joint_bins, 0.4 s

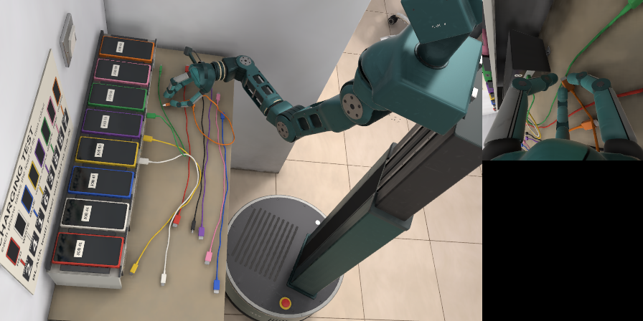R joints 31 19 70 98 -76 93, 584 -38 33, 55 64 -54, -44 -33 -84, 19, tips 0 -18 152, 15 9 153, -15 9 152. Torso joints 663. Base. Camera 205 733 1228, 7 -49 -87, -89 -41 17

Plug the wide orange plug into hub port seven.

128 128 129 128 128 128 38 128 128 128 128 128 128 128 128 128 128 128 128 128
